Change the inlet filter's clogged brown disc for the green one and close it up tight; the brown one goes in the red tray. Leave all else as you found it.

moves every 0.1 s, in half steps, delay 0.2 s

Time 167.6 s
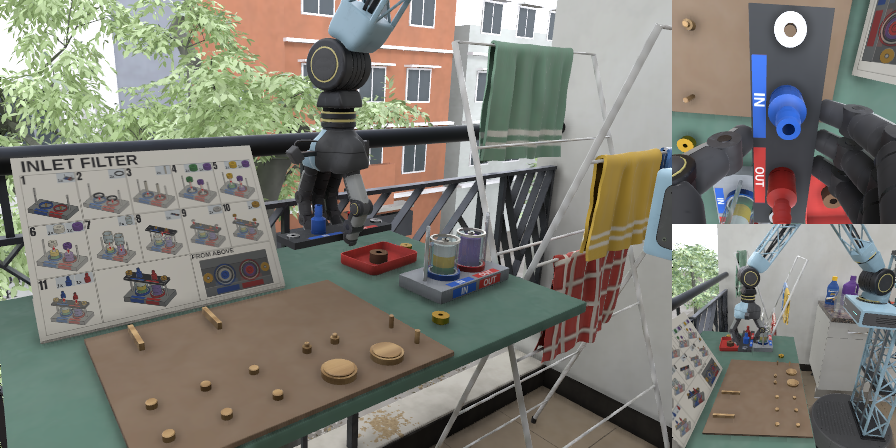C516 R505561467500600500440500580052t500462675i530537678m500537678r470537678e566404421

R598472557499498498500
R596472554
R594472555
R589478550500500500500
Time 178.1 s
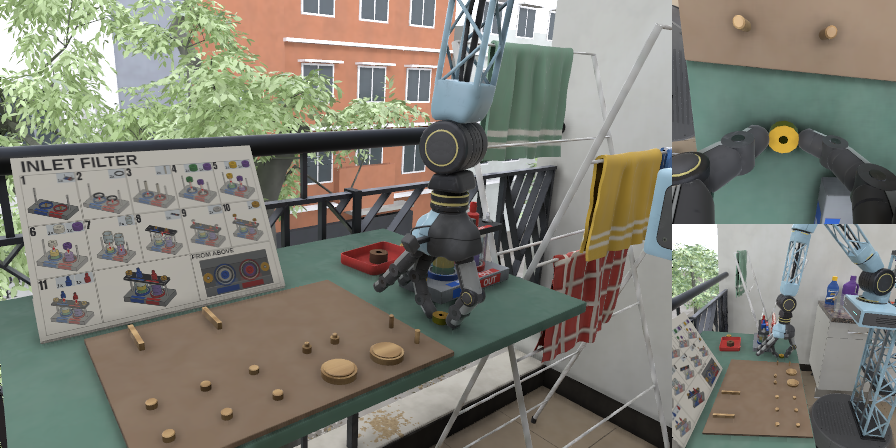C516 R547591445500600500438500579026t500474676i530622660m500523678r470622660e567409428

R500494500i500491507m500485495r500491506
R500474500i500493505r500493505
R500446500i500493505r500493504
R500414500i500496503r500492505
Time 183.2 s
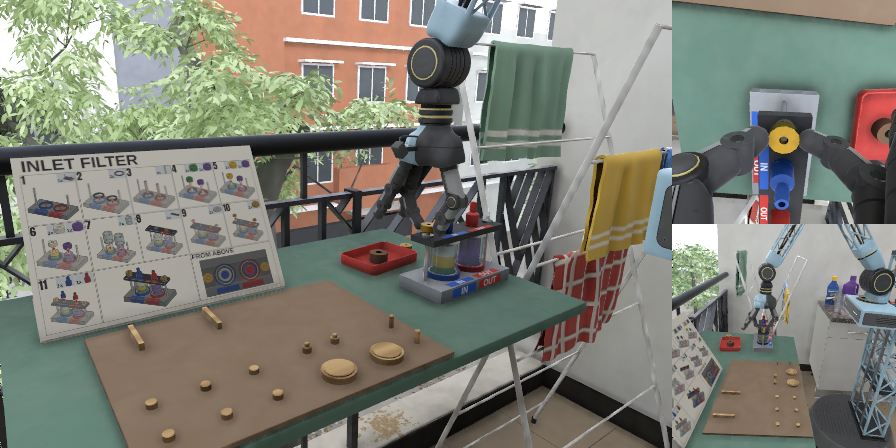C516 R545560475500600500438500579028t500473675i530604673m500524678r470594676e588394427

R499500498t500499500i500511492m500501500r500516491
R485502487i500509493m500501500r500521487
R474502475i500515488r500514491
R490502464r500510494
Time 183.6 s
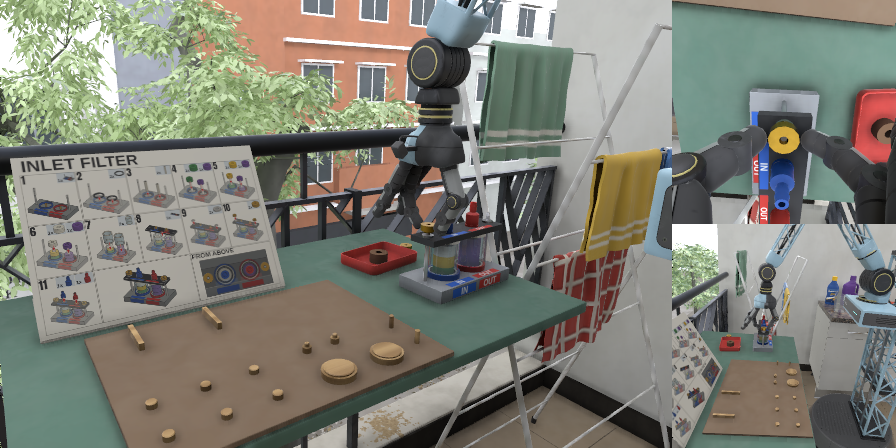C516 R545560475500600500438500579032t500471675i530608670m500526678r470605671e588394427

R515500463r500507495
R531498493t500499500m500501500r500506495
R532500524i500506494
R543502536498500499500i500503497m500496499r500505496
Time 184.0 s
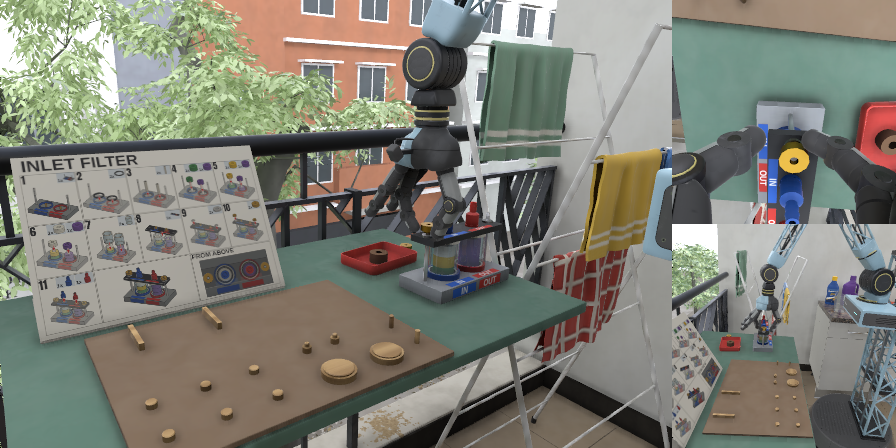C516 R543560469500600500438500579033t500471675i530618663m500527678r470621660e586393424

R549502531i500503497m500492499r500503497
R513500546m500489499r500504496
R464500562i500503497m500488498r500501499
R447502536m500496499r500501499
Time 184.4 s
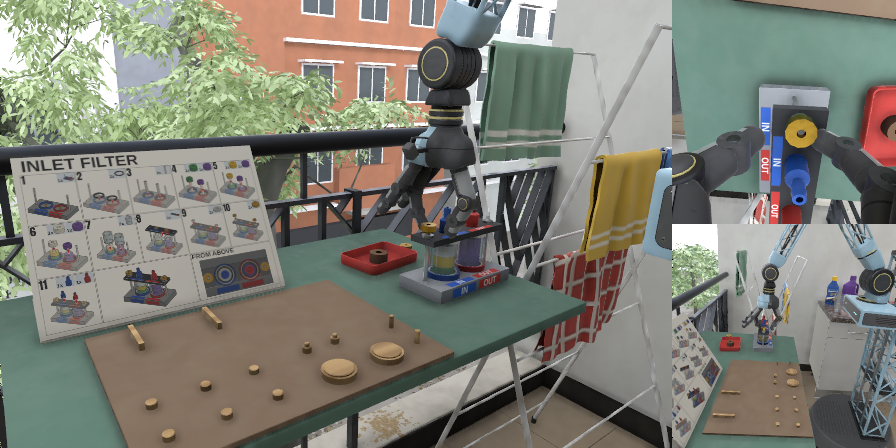C516 R550560474500600500438500578042t500470675i530618663m500535679r470623658e591392427

R460502488i500504497m500501500
R456498466t500503500i500505496
R449500470t500506500
R484500456t500509499i500505496
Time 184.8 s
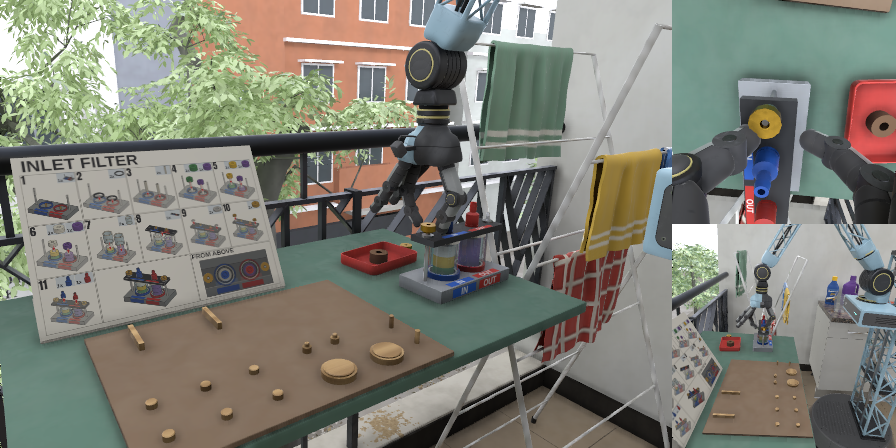C516 R545560480500600499438501578038t500465676i530616664m500525678r470624657e588396431

R535498440t500511498i500505496m500501500
R555498464t500506499i500504496
R543500511t500501500
R542504534t500499500i500503497
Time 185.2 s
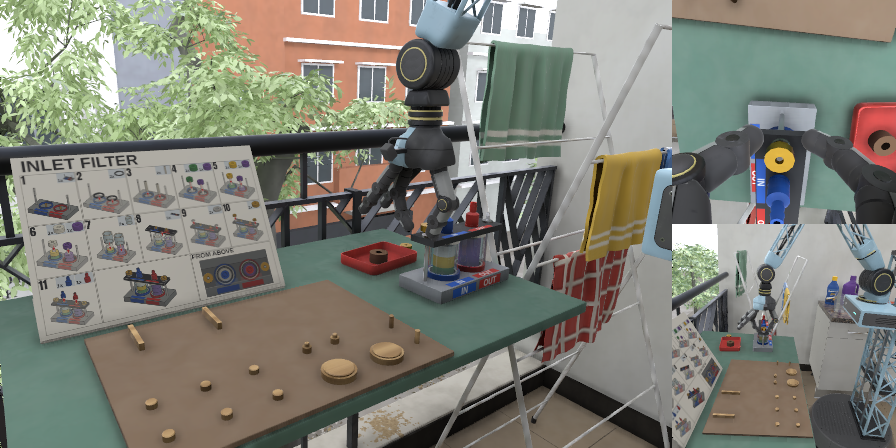C516 R542560470500600500438500578034t500470676i530622659m500527678r470624657e586394425

R549502531t500498500m500492498
R513498546m500489498
R464500562m500488498
R447502536m500495499
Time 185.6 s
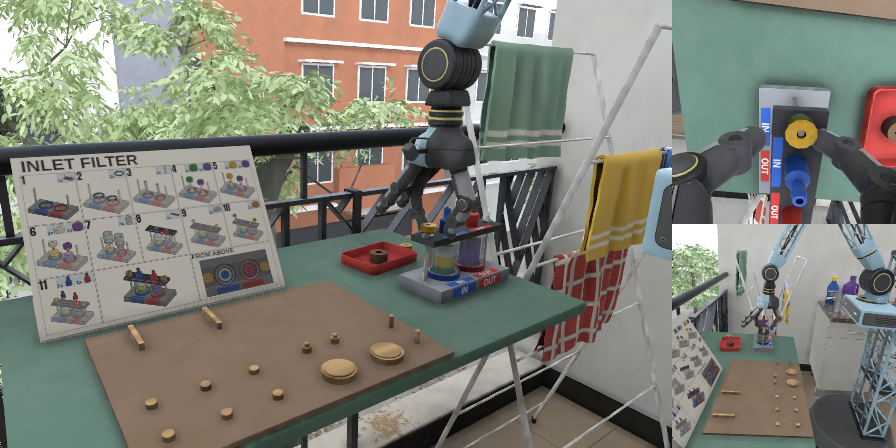C516 R549560473500600500438500578042t500471676i530621660m500536679r470624657e590392428

R460502488m500501500
R456498466
R449500470t500506499m500503501
R484500456t500509499
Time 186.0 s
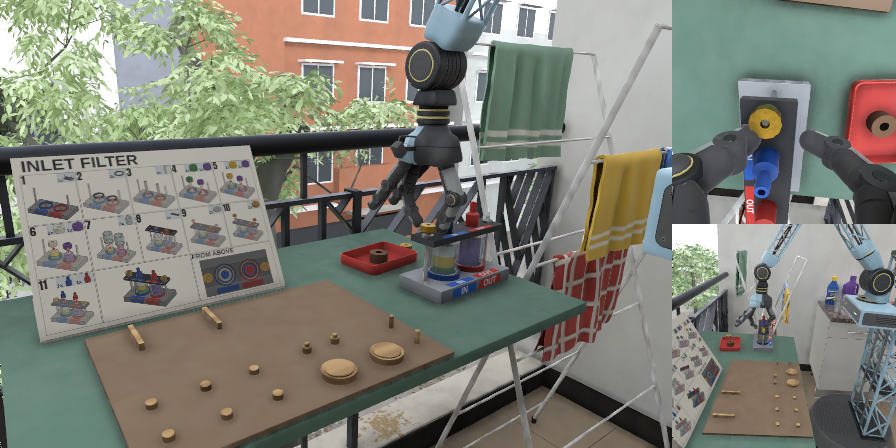C516 R545560480500600499438501578037t500465677i530622659m500525677r470624657e588396431

R535498440t500511498
R553498464t500506499
R542500513t500501500
R542504535t500498500m500496499
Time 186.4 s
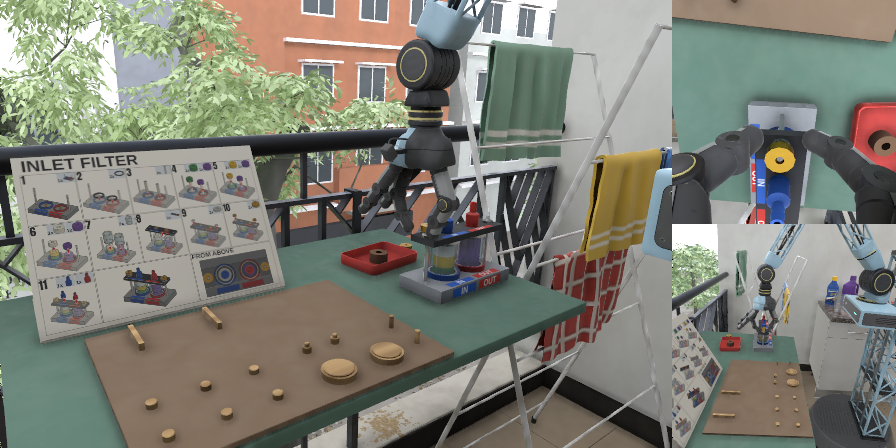C516 R542560470500600500438500578035t500470676i530622659m500528678r470624657e586394425

R549502531m500492498
R514498544m500490498
R464500562m500489497
R447502536m500496499
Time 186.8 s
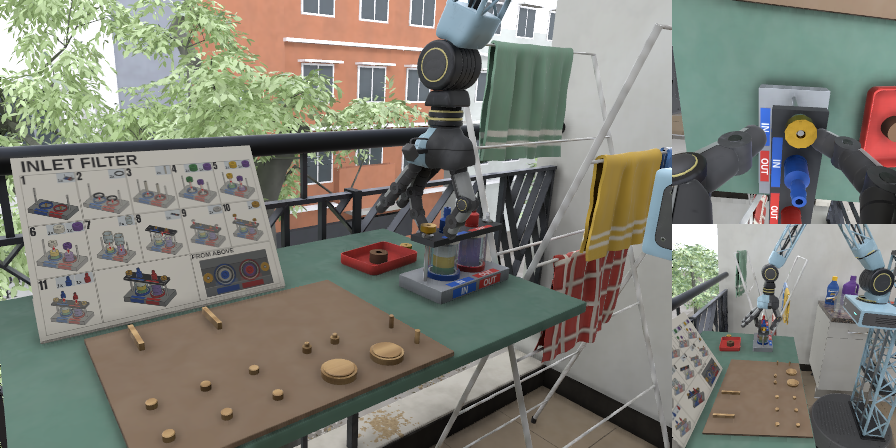C516 R550560474500600500438500578041t500471676i530622659m500535679r470624657e590393428

R460502488m500501500
R456498466t500503500m500502501
R449500470t500506499m500502501
R484500456t500509499
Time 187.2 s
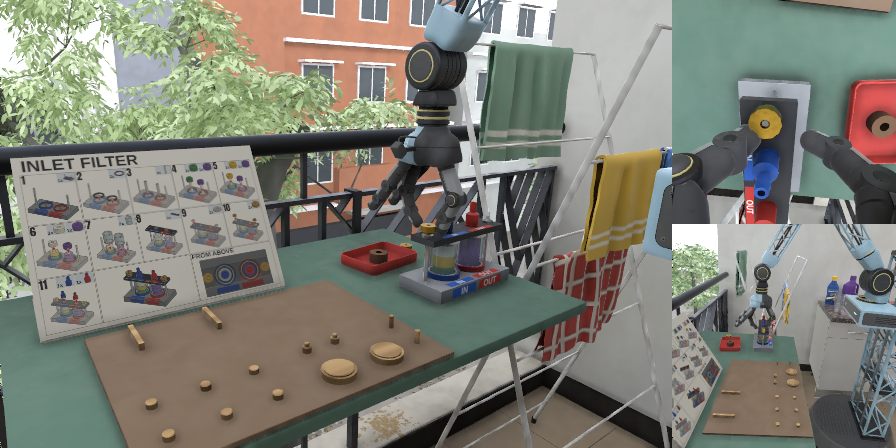C516 R545560480500600499438501578038t500465677i530623659m500526677r470624657e588396431

R535498440t500511498
R555498464t500506499
R542500513t500501500
R542504535t500498500
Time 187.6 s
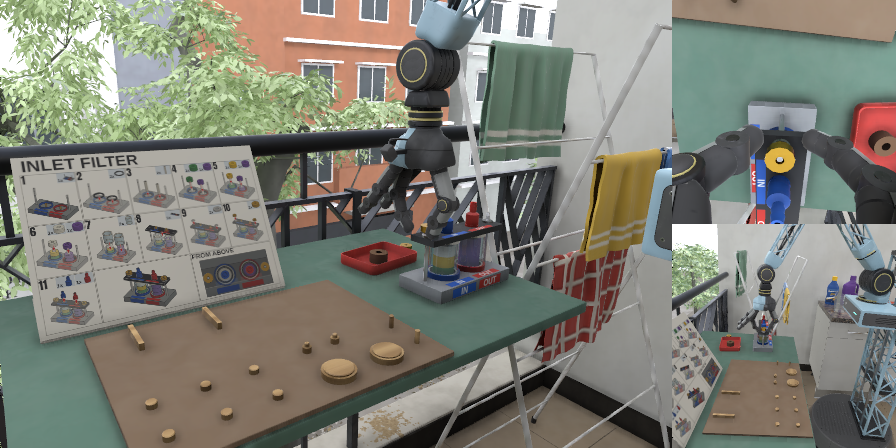C516 R540561472500600500438501578036t500469676i530623659m500528678r470624657e586394425

R552502528m500492498
R528498525m500490498
R492500533m500488497
R479502529m500493499
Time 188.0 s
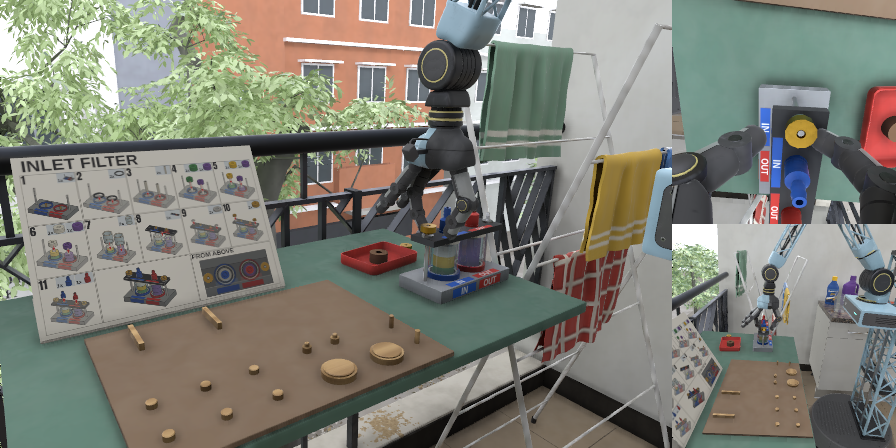C516 R550561474500600500438500578042t500471676i530623659m500535679r470624657e590393428

Rm500500501
Rm500503501
hold
hold
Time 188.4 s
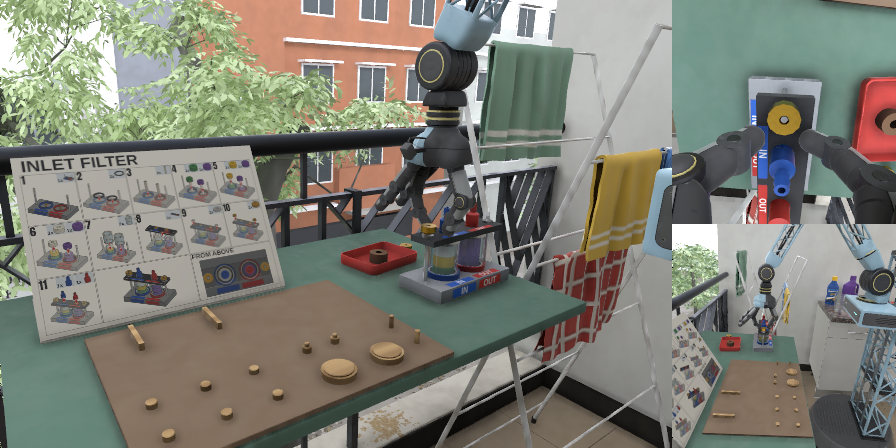C516 R549561478500600500438500579032t500470676i530623659m500525677r470624657e590394430

hold
R486500519
R470500531
R466502509
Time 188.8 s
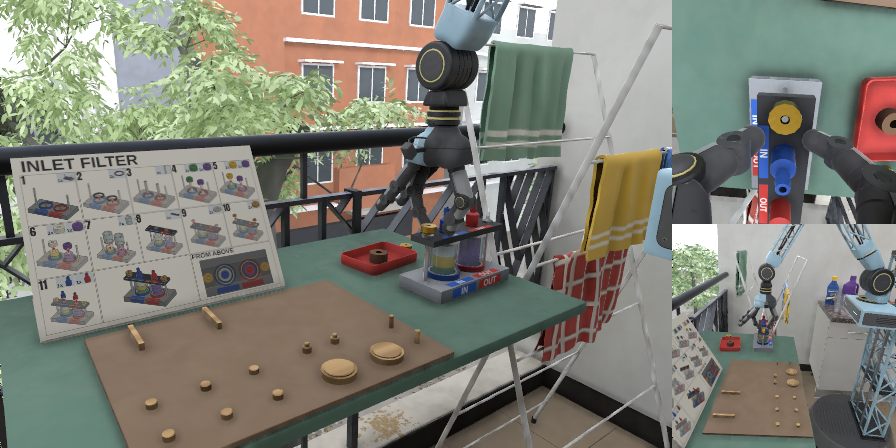C516 R549561478500600500438500579035t500470676i530623659m500528678r470624657e590394430

R470500474
R457498464t500503500
R447500469t500506499
R484500456t500509499
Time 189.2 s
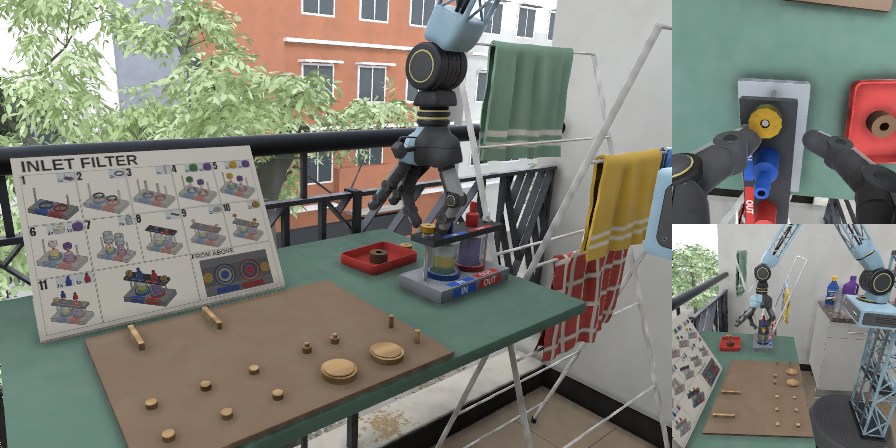C516 R545561480500600499438501578040t500465677i530623659m500528678r470624657e588396431

R535500440t500511498
R554498466t500506499
R542498513t500501500
R543502536t500498500
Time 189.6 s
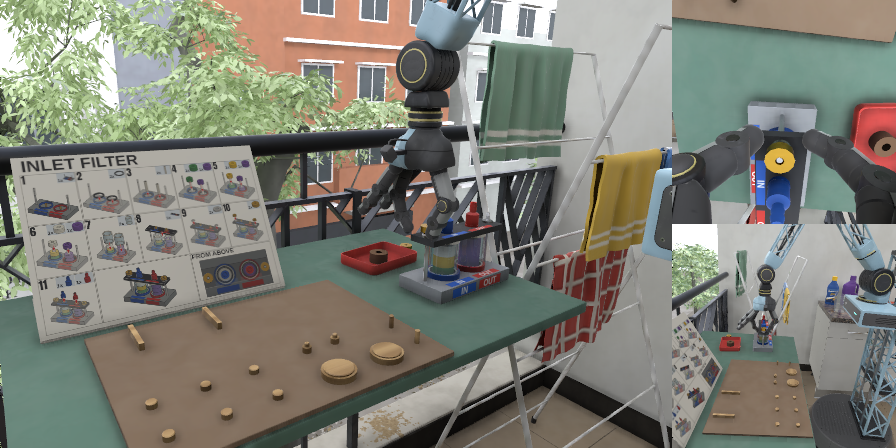C516 R542561470500600500438500578035t500470676i530623659m500528678r470624657e585394426

R549502531m500492498
R512498543m500490498
R463500562m500489498
R447502536m500496499
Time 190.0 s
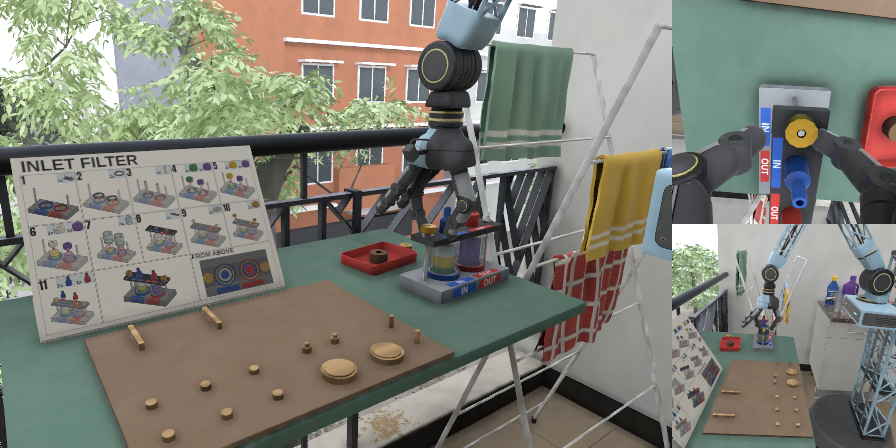C516 R550561474500600500438500578041t500471676i530623659m500535679r470624657e590393428

R460502488m500501500
R456496466
R449500470t500506499
R484502457t500509499
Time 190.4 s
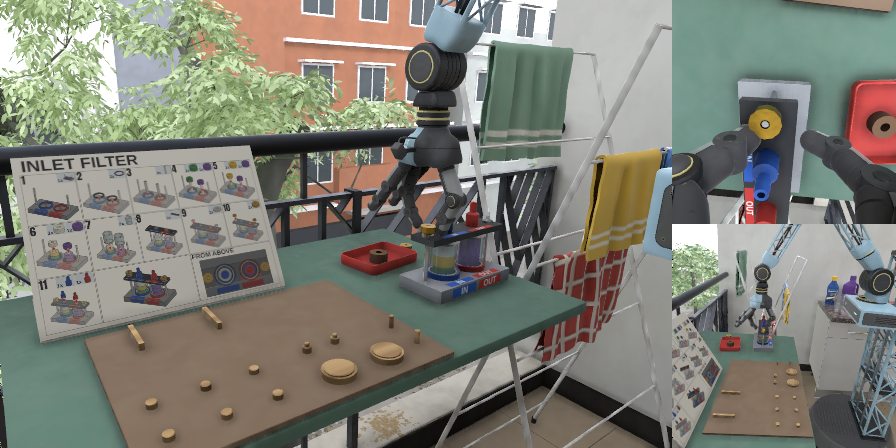C516 R545561481501600499438501578037t500466676i530623659m500526677r470624657e588396431

R535500440t500511498
R555496464t500506499
R543498511t500501500
R542502535t500498500
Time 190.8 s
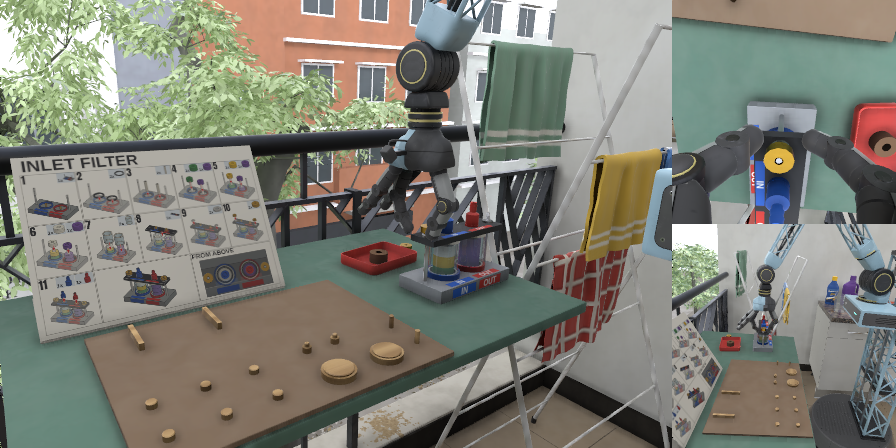C516 R542561470500600500438500578034t500470676i530623659m500527678r470624657e585394426

R549502531m500491499
R514498544m500489498
R464500562m500488498
R445502538m500496499
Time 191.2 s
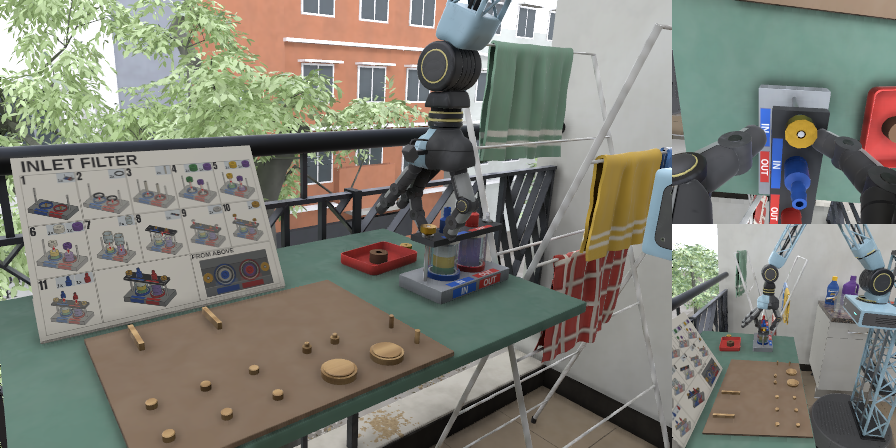C516 R550561474500600500438500578041t500471676i530623659m500535679r470624657e590393428

R459502490m500501500
R456498466
R449500468t500507499
R484502456t500509499m500502501
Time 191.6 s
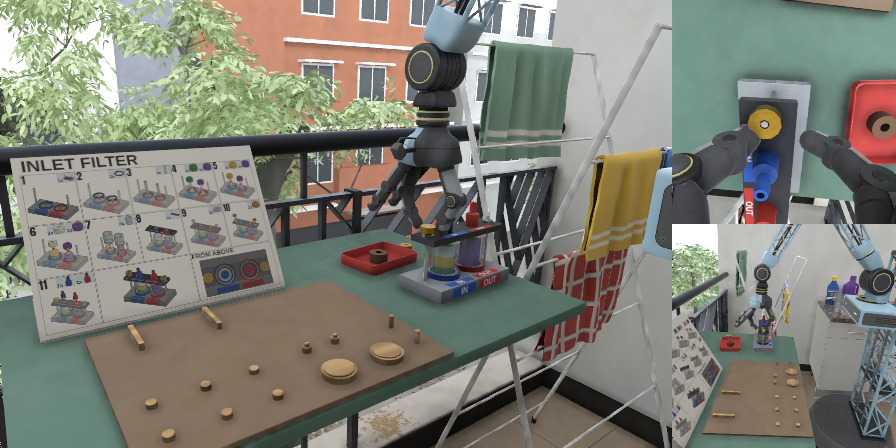C516 R545561480500600499438501578038t500464677i530623659m500525677r470624657e587396431

R535500440t500511498
R555496464t500506499m500501500
R542498513t500501500
R542502535t500498500
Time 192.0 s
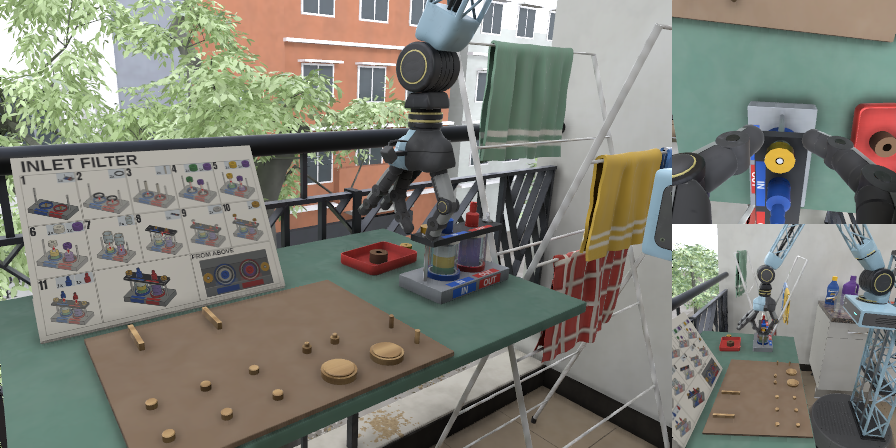C516 R542561470500600500438500578035t500470676i530623659m500528678r470624657e585394426

R549502531m500491498
R512498543m500489498
R464500562m500488497
R445502538m500495499
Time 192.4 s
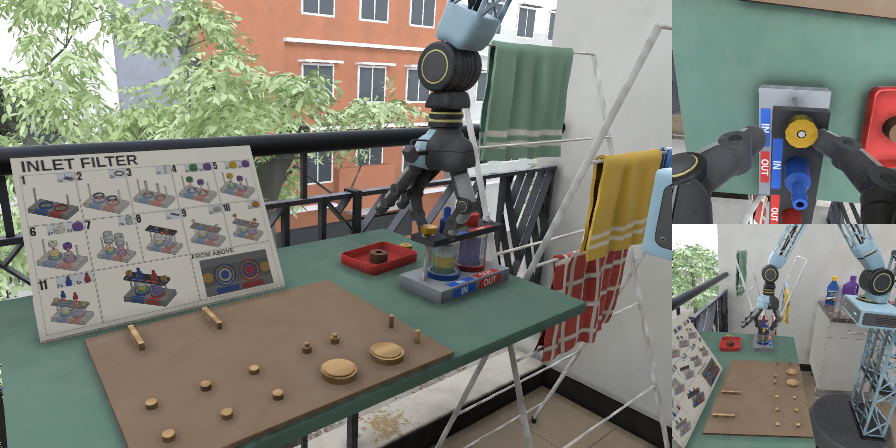C516 R550561474500600500438500578041t500471676i530623659m500535679r470624657e590393428

R459502490m500501500
R456496466m500503501
R446500471t500506499
R470502474t500509499
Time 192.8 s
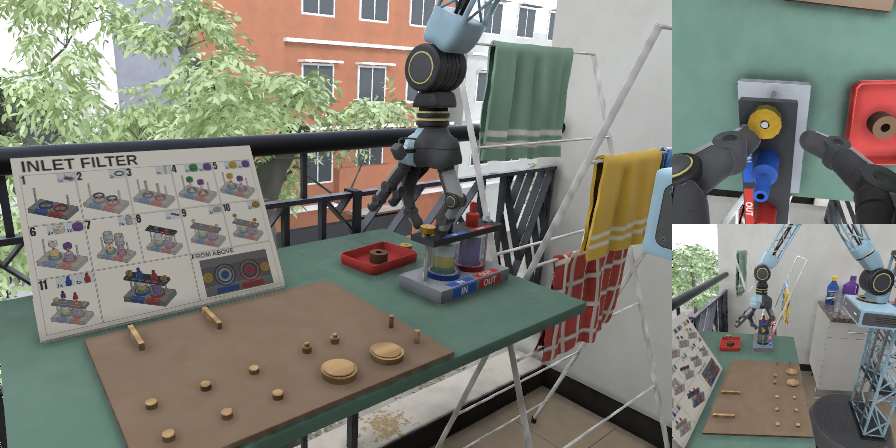C516 R545561480500600499438501578037t500465677i530623659m500525677r470624657e587396431

R507500469t500511498
R521498473t500509498
Rt500502499
Rt500498500
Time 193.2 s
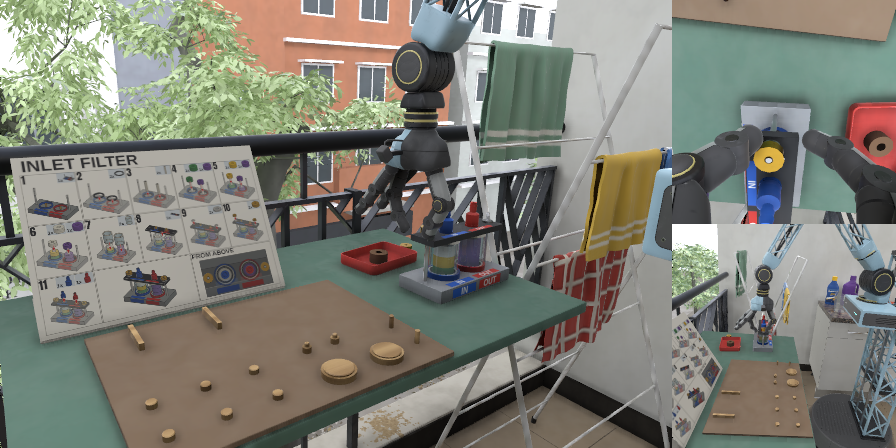C516 R539561473500600500438500578035t500469676i530623659m500528678r470624657e584396427

Rt500497501
hold
R509500490
R523500473
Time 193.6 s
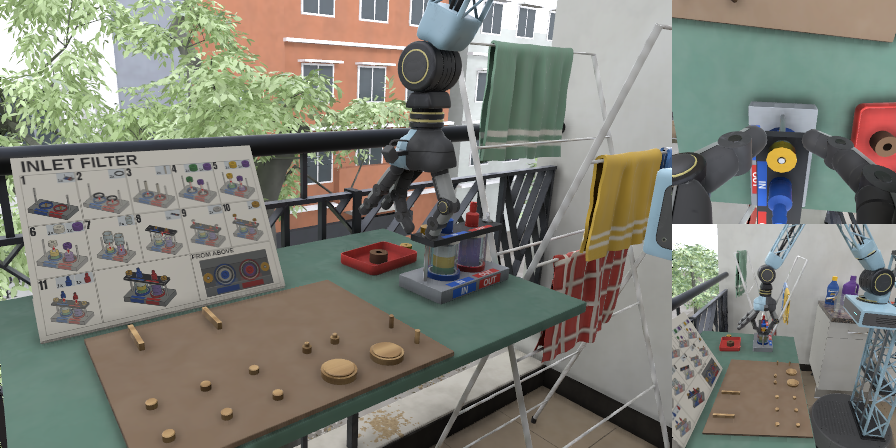C516 R541561472500600500438500579033t500471675i530623659m500528678r470624657e585395427

R532498478
R531498509
R536500534
R552502535m500494499
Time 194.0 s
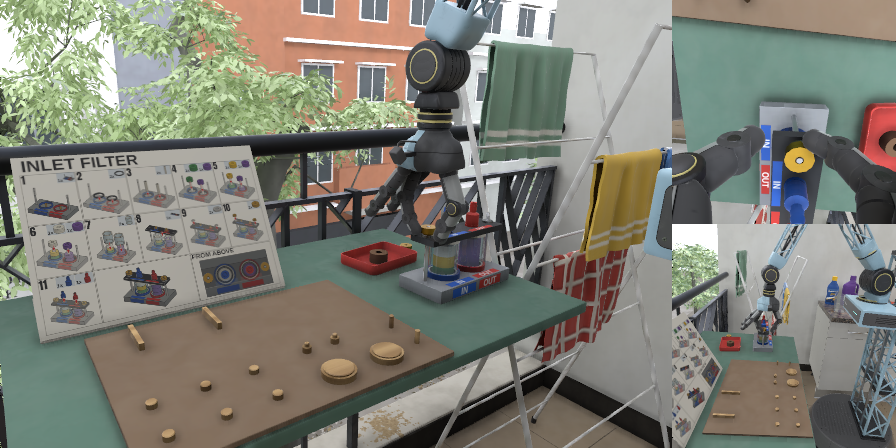C516 R544561468500600500438500578037t500470676i530623659m500530678r470624657e586393425

R535500536m500490498
R485500558m500488498
R448500553m500491498
R453502511m500499500
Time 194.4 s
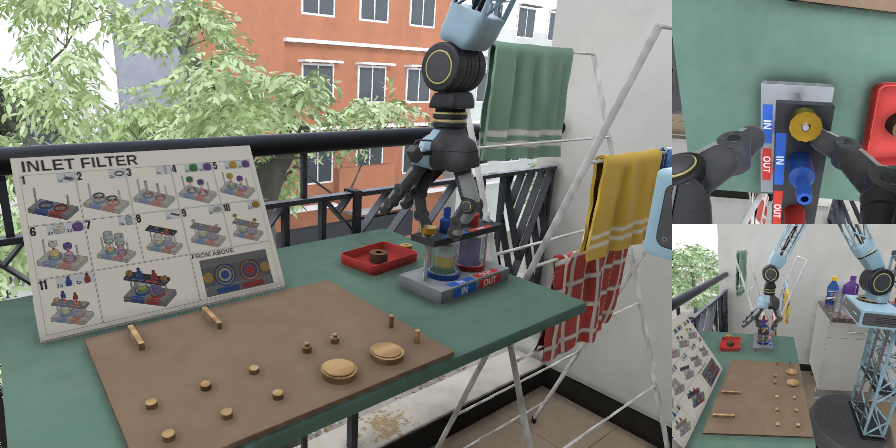C516 R551561474500600500438500579039t500470676i530623659m500532679r470624657e591393429

R478498468m500502501
R492498458t500504499m500503501
R502500473t500506499
R507500490t500505499
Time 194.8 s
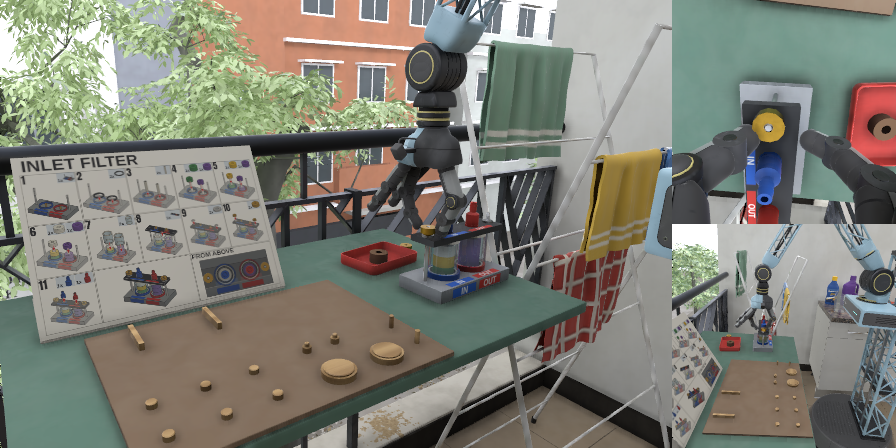C516 R545561478500600499438501578037t500465677i530623659m500526678r470624657e587396430

R505500497t500502500
hold
Rt500499500
R502494499t500498500m500501500
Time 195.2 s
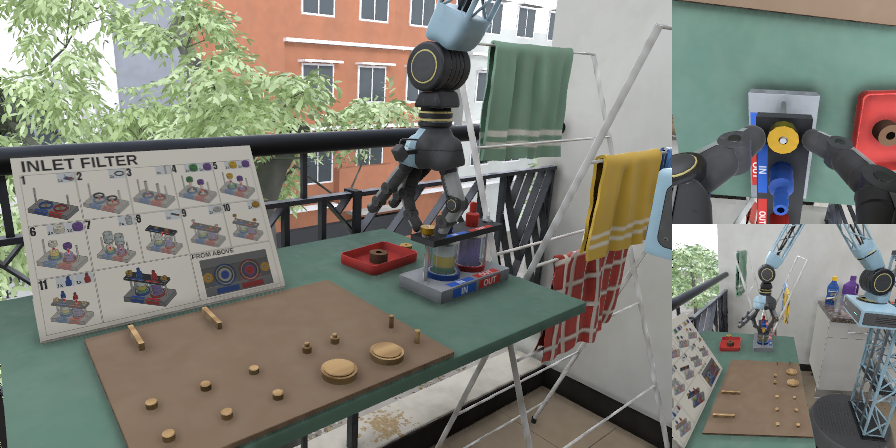C516 R545561475500600500438500579034t500471676i530623659m500528678r470624657e587395429

R500474500t500496500m500504500
R499452502
R500438515500496500500
R501442530500492500500
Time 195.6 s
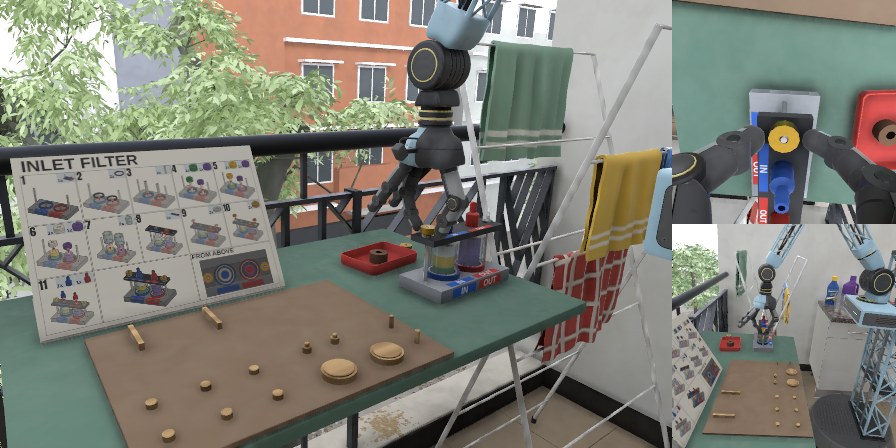C516 R545560475500600500438500579036t500469676i530623659m500529678r470624657e588394428

R501456551500488500500
R501472567500486500500
R498488583498482499500
R500502592498480499500
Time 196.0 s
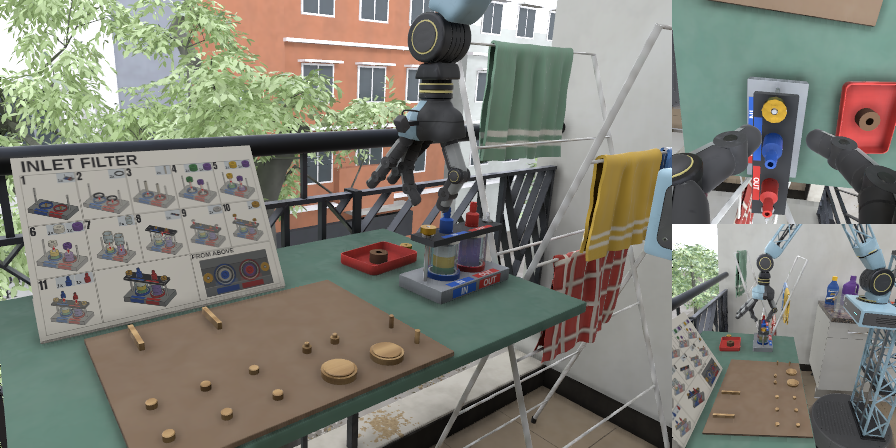C516 R545548480500600500434499575042t500467676i530623659m500531678r470624657e594390425

R501522588500482500500
R501540580502482501500
R499560581502482501500
R498570589502480501500
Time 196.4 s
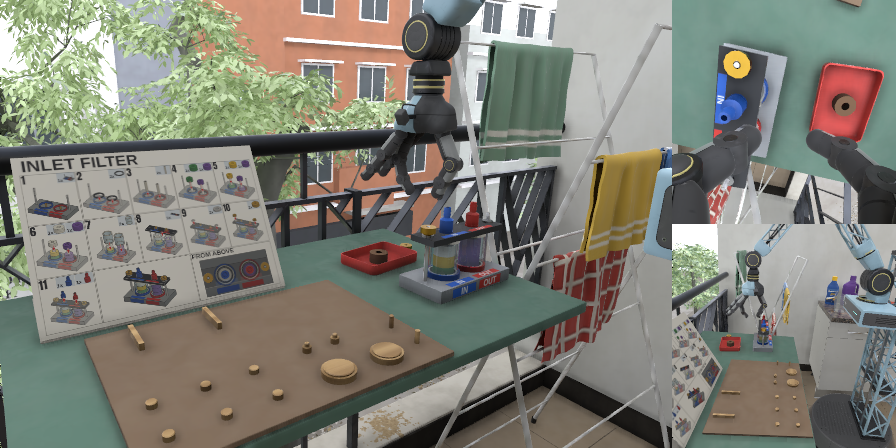C516 R545548498500600499425501566042t500467676i530623658m500531678r470624657e595396435

R501576594500480500500
R500574596502478501500
R499576594501478502500
R499576594501480502500
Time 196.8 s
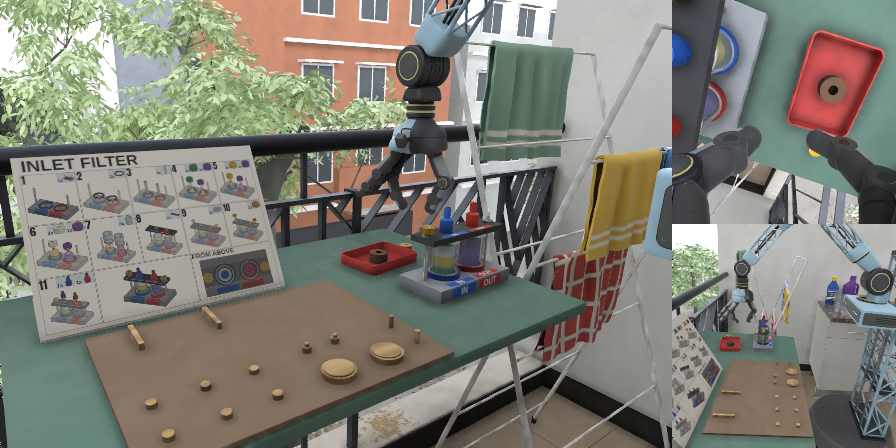C516 R545561515501600499417501555042t500467676i530623658m500532678r470624657e593410450

R501572588502482501500
R500564577504482501500
R497552551504488501500
R500542529502494501500
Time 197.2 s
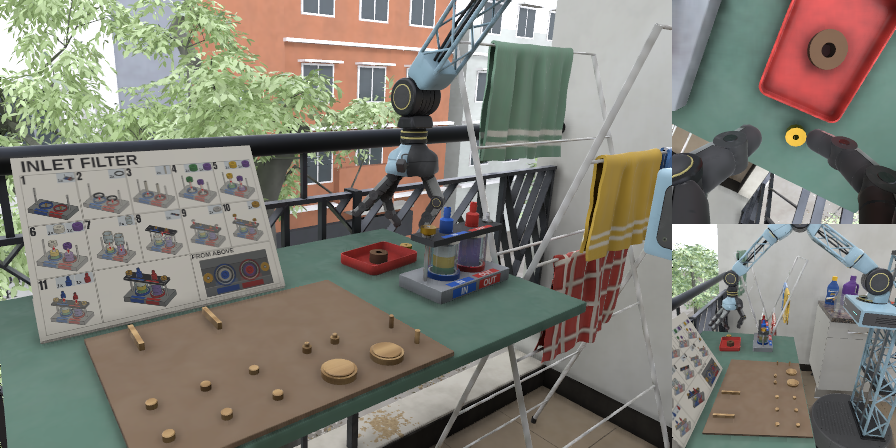C516 R545576534501600499410501543042t500467676i530623658m500532678r470624657e593428465

R499524510502498501500
hold
hold
hold
